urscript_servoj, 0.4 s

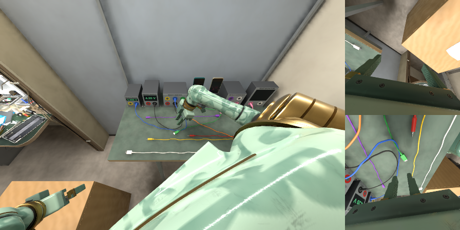R joints 0 48 -6 109 92 -94 -17, 380 -326 115, 19 36 -91, -89 46 0, 26. L joints -1 24 -11 131 59 -116 53, 373 239 144, 40 -9 -91, 19 98 -1, 110. Torso joints 429. Base. Head -40 51. Camera 96 -48 660, 48 -40 -78, -64 -77 0
servoj([0.0077, 0.8326, -0.1048, 1.9090, 1.6058, -1.6409, -0.3001]) # right
rq_move(195) # right
servoj([-0.0252, 0.4228, -0.1859, 2.2801, 1.0265, -2.0273, 0.9218]) # left
rq_move(0) # left
set_torso([0.429])
set_base([0.000, 0.000, 0.0000])
set_head([-0.6913, 0.8940])

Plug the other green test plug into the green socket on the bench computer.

servoj([0.0637, 0.7618, -0.1916, 1.7470, 1.6303, -1.6704, -0.6554]) # right
set_base([0.000, 0.000, -0.0002])
